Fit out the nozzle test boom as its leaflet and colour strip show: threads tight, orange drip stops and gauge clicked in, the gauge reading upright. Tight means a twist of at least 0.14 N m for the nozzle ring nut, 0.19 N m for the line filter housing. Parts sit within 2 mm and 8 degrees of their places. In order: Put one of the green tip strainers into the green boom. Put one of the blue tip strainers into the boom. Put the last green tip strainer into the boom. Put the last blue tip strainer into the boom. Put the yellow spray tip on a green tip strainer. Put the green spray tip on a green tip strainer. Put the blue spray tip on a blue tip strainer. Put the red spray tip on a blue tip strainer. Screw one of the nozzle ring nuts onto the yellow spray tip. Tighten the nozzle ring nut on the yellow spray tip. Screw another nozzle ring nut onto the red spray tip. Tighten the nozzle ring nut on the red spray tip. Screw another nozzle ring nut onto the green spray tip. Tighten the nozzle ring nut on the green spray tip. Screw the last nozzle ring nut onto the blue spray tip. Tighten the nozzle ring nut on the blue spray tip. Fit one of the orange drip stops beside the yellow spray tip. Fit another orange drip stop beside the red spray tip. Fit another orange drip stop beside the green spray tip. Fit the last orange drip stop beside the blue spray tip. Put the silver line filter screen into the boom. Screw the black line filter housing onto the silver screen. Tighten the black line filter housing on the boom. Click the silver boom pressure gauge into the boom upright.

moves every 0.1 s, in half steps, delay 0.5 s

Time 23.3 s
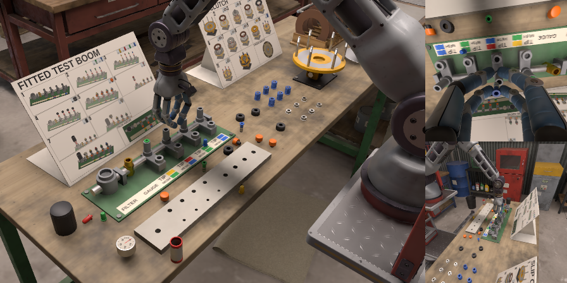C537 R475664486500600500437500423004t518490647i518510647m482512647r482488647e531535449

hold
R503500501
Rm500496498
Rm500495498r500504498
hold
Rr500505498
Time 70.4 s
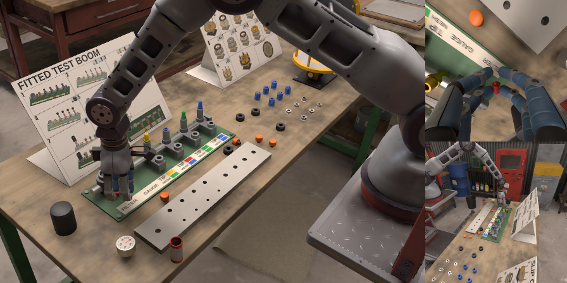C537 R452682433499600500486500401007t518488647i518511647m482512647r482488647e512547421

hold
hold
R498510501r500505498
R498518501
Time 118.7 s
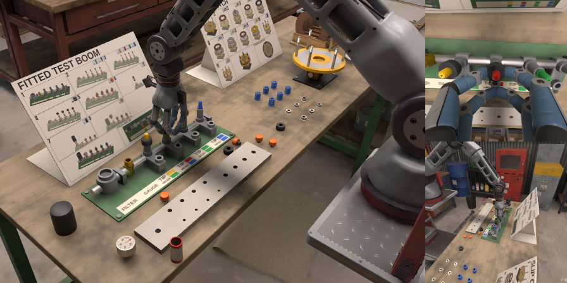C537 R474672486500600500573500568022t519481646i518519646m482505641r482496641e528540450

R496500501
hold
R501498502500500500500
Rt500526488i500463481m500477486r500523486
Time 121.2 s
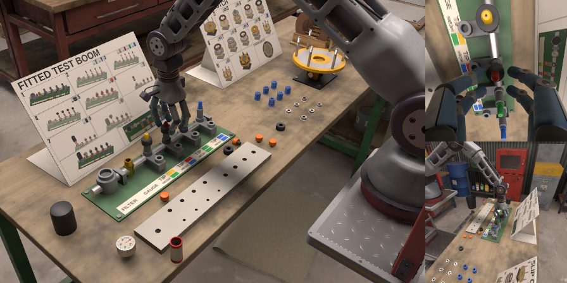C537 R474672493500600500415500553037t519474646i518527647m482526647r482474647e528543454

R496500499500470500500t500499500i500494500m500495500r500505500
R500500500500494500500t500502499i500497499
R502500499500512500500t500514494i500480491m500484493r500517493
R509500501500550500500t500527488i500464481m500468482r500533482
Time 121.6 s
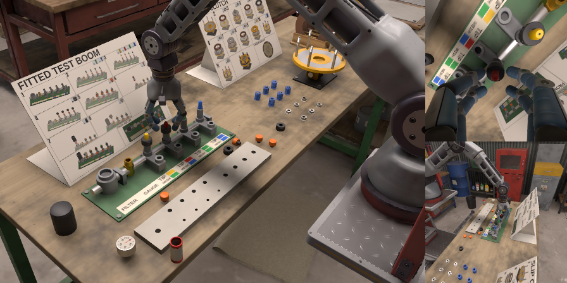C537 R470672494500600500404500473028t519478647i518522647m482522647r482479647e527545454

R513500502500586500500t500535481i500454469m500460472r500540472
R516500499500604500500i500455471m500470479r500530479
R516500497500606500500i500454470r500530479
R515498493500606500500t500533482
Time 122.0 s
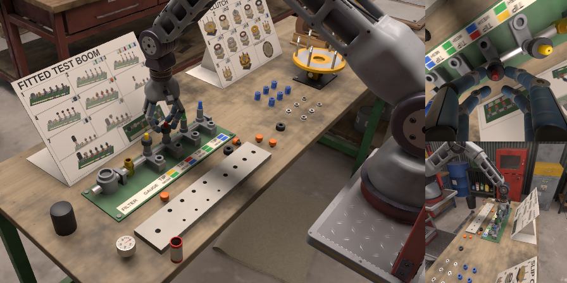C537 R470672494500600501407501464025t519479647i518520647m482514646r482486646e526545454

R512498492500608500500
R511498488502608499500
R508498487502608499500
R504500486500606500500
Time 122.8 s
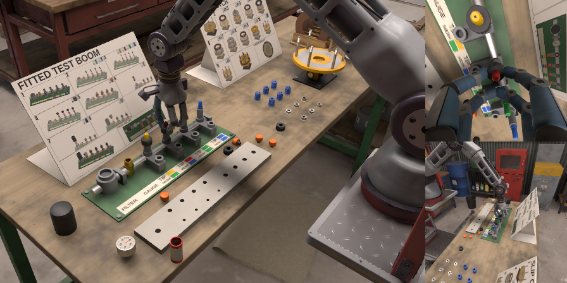C537 R475672491500600501458499591022t518481646i518519646m482505641r482495641e529541453

R490498487502606499500
R489500491502594499500
R489500493500582500500
R492498494500574500500
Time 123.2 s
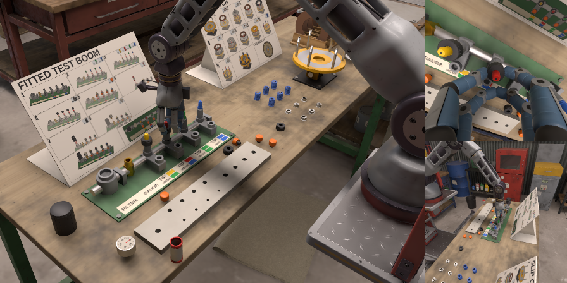C537 R475672487500600500545500590022t518481646i518519646m482505641r482495641e528540452

R492498496500564500500
R495500497500538500500
R499500496500514500500
R501500497500504500500
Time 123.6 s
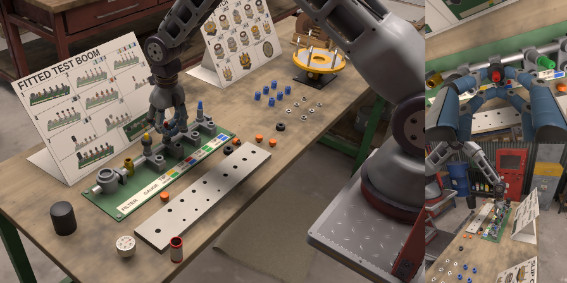C537 R473672486500600500587500549022t518481646i518519646m482505641r482495641e527541450

hold
Rt501526488i499463480m500477486r500523486
R501498497t500509497i500486495m500491496r500509496
Rt500499500i500500501m500500501r500501500
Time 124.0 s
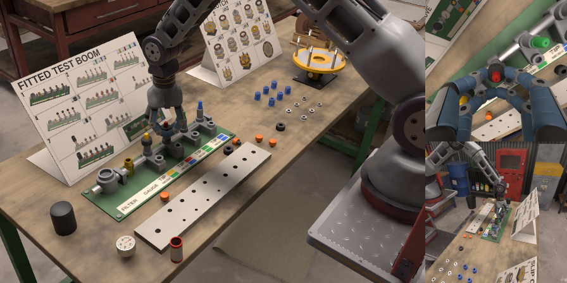C537 R472672485500600500598500521022t517481646i518519646m482505641r482495641e527541450

Ri500501500m500501500r500500499
R499498498r500500499
R500482500t500500499i500500499m500500499r500500499
R505460503500494500500t500498500i500502500m500502500r500498500
R522442510500472500500t500493500i500505499m500510502r500490502
R540440521500448500500t501498500i500501500m500510503r500489503
R562458531500422500500t501496500i500503499m500514503r500486503
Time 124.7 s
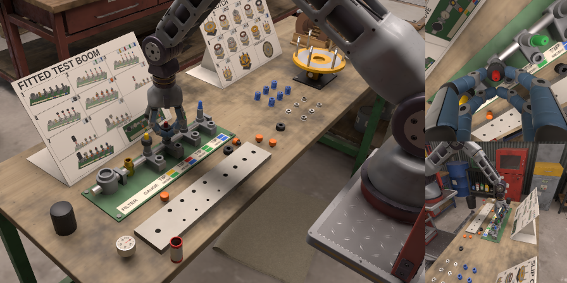C537 R472672485500600500598500520027t517479646i518522647m482507642r482493642e527541450

R574486536500404500500i500502500m500511503r500489503
R581508538500398500500m500509502r500492502
R581520539500396500500t500500501r500495501
R581526539499396498500t500501500
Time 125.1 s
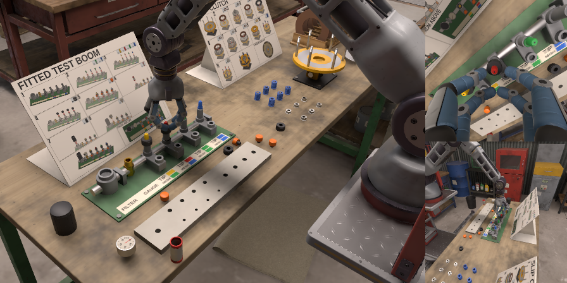C537 R477661487500600500592500539034t518474646i518525647m482514644r482486644e533533449

R579526538499396498500
R579526538500396500500
R581526538500394500500
R581526538500394500500
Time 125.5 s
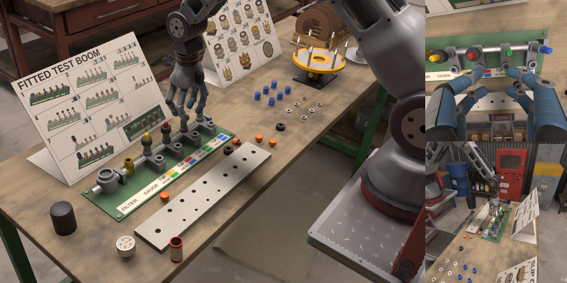C537 R491660494500600501550500586037t518473646i518526647m482525647r482476646e542529454

R579526538500396500500
R580526540500396500500
R579524538500396500500
R579524538500396500500
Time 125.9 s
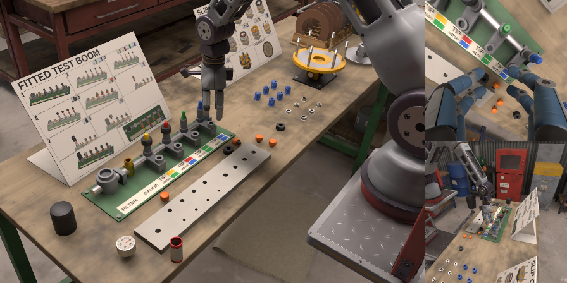C537 R511667504500600501466499594036t518474646i518526647m482526647r482474646e549529461

R581526538499396498500
R581528539500396500500
R579526538500396500500
R574526536502402499500
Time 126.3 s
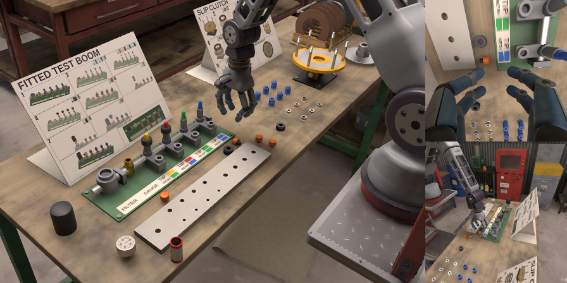C537 R528672512499600500410499543037t518474646i518526647m482526647r482474646e557530469

R565526532502412499500
R552526526500432500500
R537524518500452500500
R519516509502474499500
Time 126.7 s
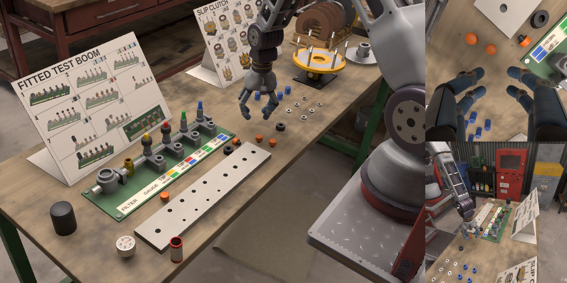C537 R543677520499600500403499477037t518474646i518526647m482526647r482474646e566534478

hold
hold
hold
R498510501
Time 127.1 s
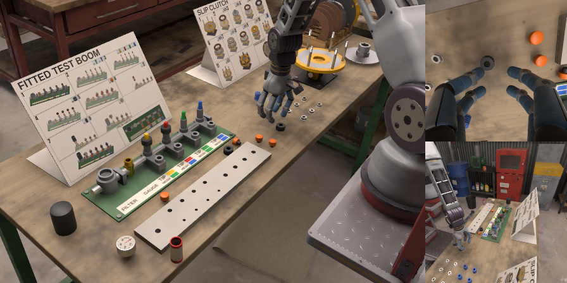C537 R557684526500600500434500425037t518474646i518526647m482526647r482474646e572538484

R498520501
R498528501
R500526500t500501500i500498500m500498500r500501500
R500520500t500504500i500495500m500495500r500504500
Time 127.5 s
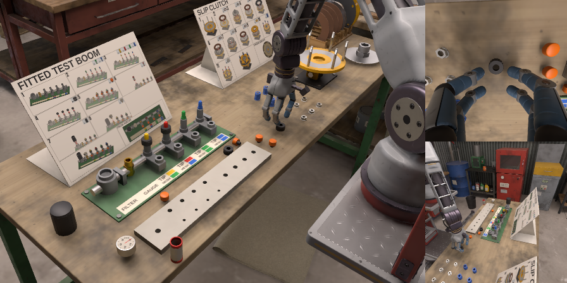C537 R558684527500600501437501423037t518474646i518526647m482526647r482474646e573538484

R500512500m500495500
R500506500t500504500i500495500m500495500r500504500
Rt500504500i500495500m500495500r500504500
Rt500504500i500495500r500504500
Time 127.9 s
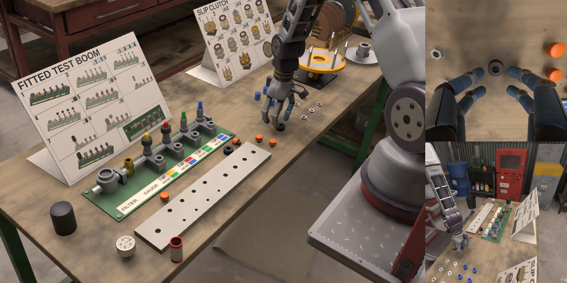C537 R558689527500600501437500423037t518474646i518526647m482526647r482474646e571542487

Rt500499500i500500499m500497500r500504500
Rt500505498i500491497m500492497r500507498
Rt500512496i500481493m500484493r500515494
R497498499t500518493i500475489m500478489r500521490
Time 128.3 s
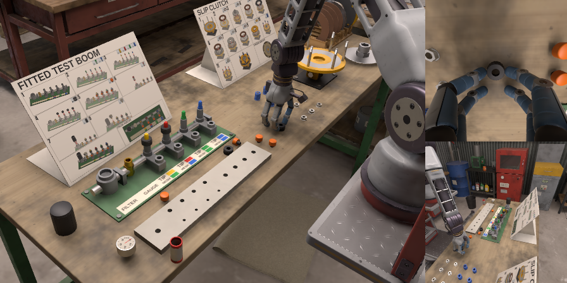C537 R558691527500600501437501423027t518478646i518521647m482520647r482478646e571543487

R488488495500494500500i500476490m500484492r500516492
R472474492500486500500t500519493i500475490m500489496r500511496
R449464485500476500500
R426460477498468501500
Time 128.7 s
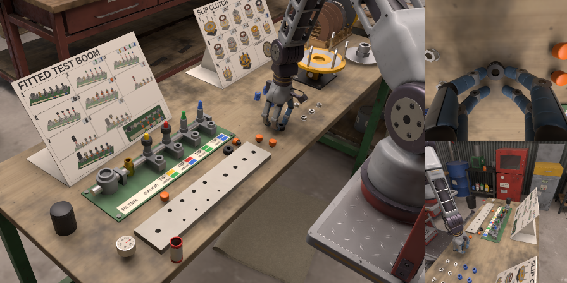C537 R558691527500600501437501423024t518479646i518519646m482511644r482487644e571543487

R412456473498462501500
R407456470500458500500
R407454470500458500500t500516494i500476490m500491495r500509495
R407454470500458500500t500515495i500477491m500492496r500508496
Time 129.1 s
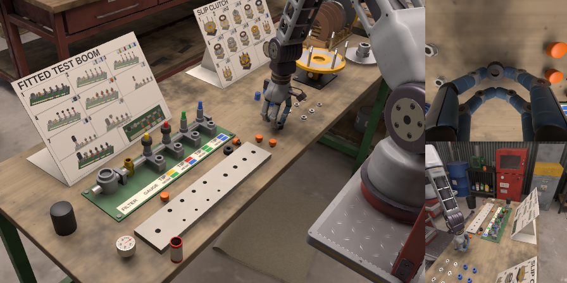C537 R553687525500600501442501418023t518480646i518519646m482504641r482493642e568540484

R405454471500458500500m500493496r500507496
R405456471498458501500t500514495i500478492m500494497r500507497
R405456471498458501500i500479492m500495497r500506497
R405458471498458501500t500513495i500481493m500496498r500505498
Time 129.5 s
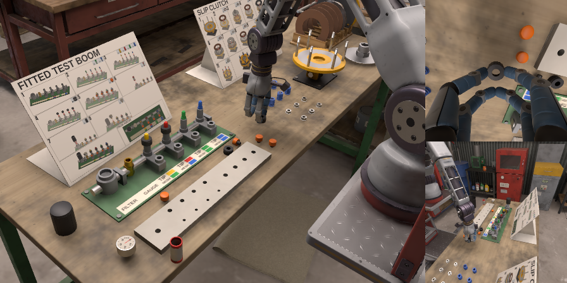C537 R532677518500600500472501404023t518481646i518520647m482504642r482493643e558535474

R403464470500456500500t500512495r500504498
R403472470500456500500i500482493m500496498
R404480469498458501500
R412484473499460503500t500514495i500479492m500494497r500506497
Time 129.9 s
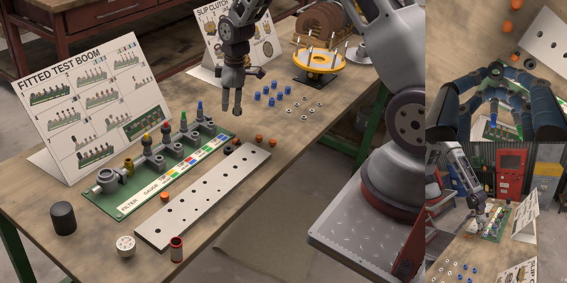C537 R511667512500600500503500400023t518480647i518519647m482505642r482493642e550532465

R430486478501468502500t500516494i500477491m500492496r500509496
R451490484500478500500i500476490m500491496
R472496492498488501500
Ri500477491m500492496
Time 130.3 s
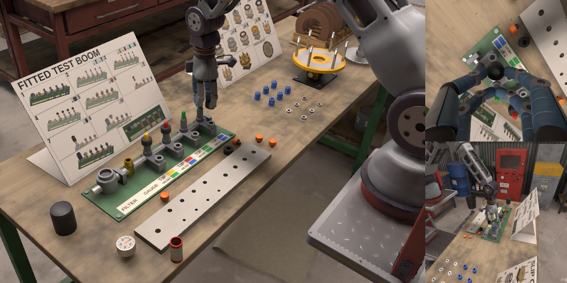C537 R490660505501600500535500406024t518480646i518519647m482505642r482492642e541533458

hold
hold
R503516501t500515495i500478492m500493497r500507497
R503534501
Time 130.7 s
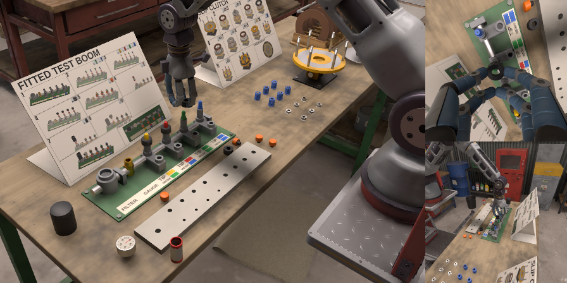C537 R479658502501600500551500414023t518480646i518519647m482504642r482493642e535536456

R503540501
R502532499t500514495i500480492m500495498r500506498
R500524500t500512495i500482493m500496498r500504498
R500518500t500511496i500483494m500498499r500503499
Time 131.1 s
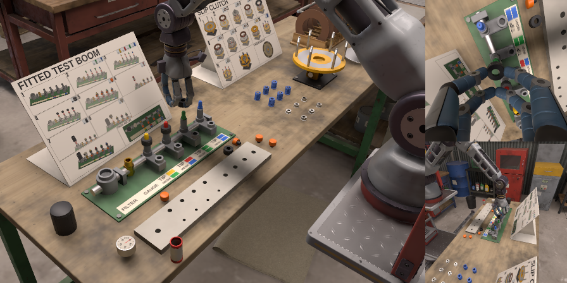C537 R479658502500600500551500414023t518480646i518519647m482504642r482493642e535536456

R500516500t500510496i500484494m500499499r500502499
R500516500
R500516500t500511496
R500512500t500513495i500482493m500496498r500504498
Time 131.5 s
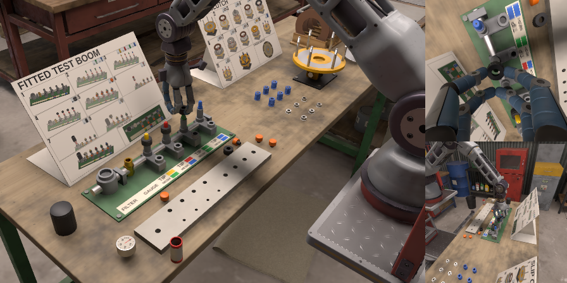C537 R479666502500600499551499414023t518480647i518519647m482505642r482492643e533540458

R500508500t500514495i500480492m500494497r500506497
R500504500t500514495i500479492m500493497r500507497
Rt500515495i500477491m500492497r500508497
Rt500515494r500508496
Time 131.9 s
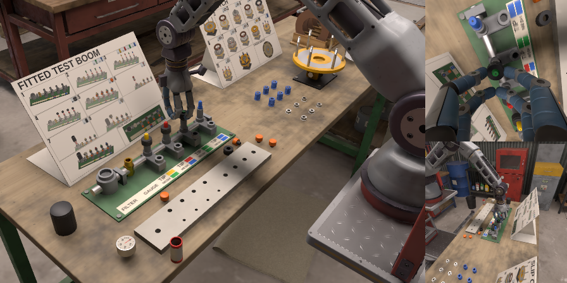C537 R479669502500600500551500414024t518480647i518519647m482506642r482492643e532542459

Ri500478491
Rt500514495i500479492m500494497r500506497
R499504503502508499500t500516493i500475489m500490495r500510495
R499504509502548499500t500526487i500462479m500478486r500522486
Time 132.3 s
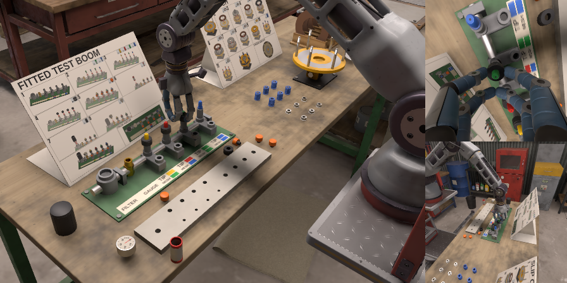C537 R479671502500600500551500414023t518481646i518520647m482505642r482493642e532543459

R496502514500592500500t500532483i500455471m500471479r500530480
R497502518500614500500t500532483i500454471m500471479r500530480
R502502518500620500500t500533482i500454470m500471479r500530479
R505502517500620500500
R509502516502618499500
R511502513502618499500
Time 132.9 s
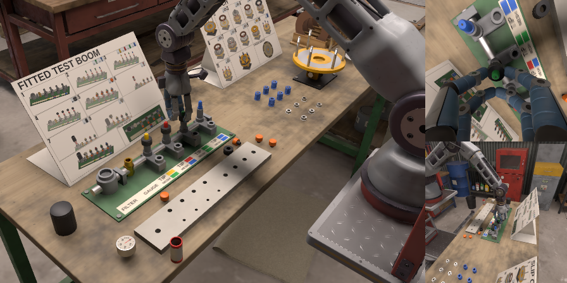C537 R479671503501600500519500402022t518481646i518519646m482503641r482494642e532544460

R514502510500618500500
R515502508500618500500
R516502503502618499500
R516502499502618499500
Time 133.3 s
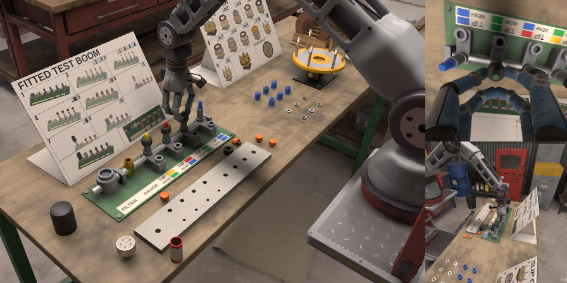C537 R480671507500600500436500423022t518481646i518519646m482503641r482494642e532545462

R516502497502618499500
R515502493500618500500
R513502489500618500500
R510502486502618499500
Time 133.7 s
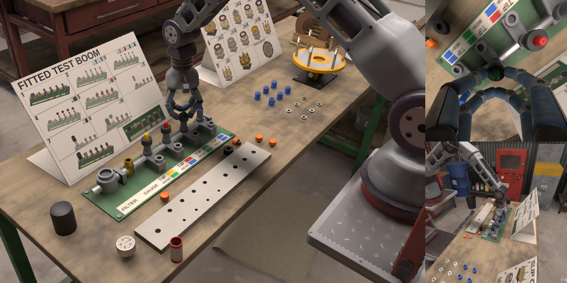C537 R484671508500600500401500511022t518481646i518519646m482503641r482494642e534544463

R506502486502618499500
R503502484500618500500
R499502484500618500500
R495502483499618498500
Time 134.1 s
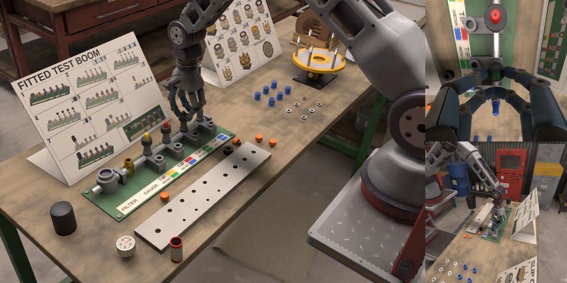C537 R487671507500600500444500583022t518481646i518519646m482503641r482494642e536541462

R491502484499618498500
R488502487502618499500
R486502490502620499500t501533482i499454471
R483502493500620500500
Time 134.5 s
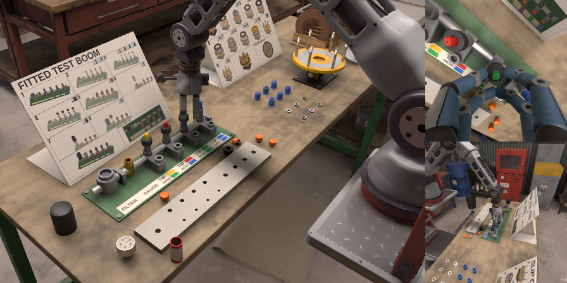C537 R488671503500600500518500598022t518481646i518519646m482503641r482494642e536540460

R482502497500618500500
R482502502500618500500
R482502503499610498500t500526488i499463481m500477485r500524486
R490502503499566498500t500509497i500486496m500491496r500509496
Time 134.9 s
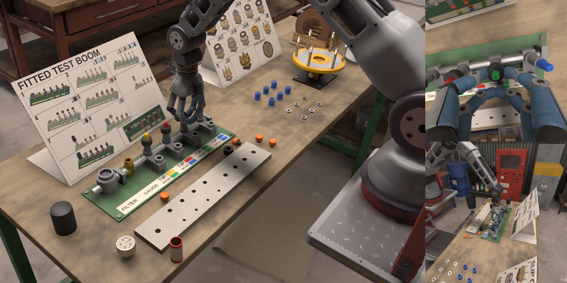C537 R485671500500600501587500549022t518481646i518519646m482503641r482494642e534539459

R499502503500512500500t500499500i500499500m500500501r500500501
R508502500500452500500i500500499m500501500r500500499
R514502498500406500500t500500499i500500499r500500499
R516502499498384501500t500500499i500500499m500500499r500500499
